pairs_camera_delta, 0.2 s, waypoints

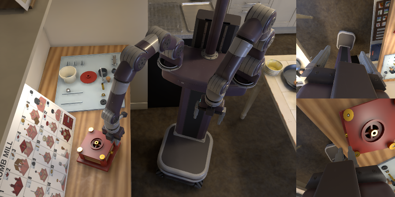R -166 215 1312, -1 63 77, -91 -32 25, 17. L 263 85 1155, 0 62 78, -95 -24 18, 94. Base. Camera 1292, 0 -62 -78

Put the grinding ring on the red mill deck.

R: position x=-27 y=-47 z=+24 rotation rx=+0.4 ry=+5.5 rz=+6.3 | L: position x=-1 y=-1 z=+0 rotation rx=-0.1 ry=+0.0 rz=+0.0 | base forward=+0 left=+0 turn_left=+0.0
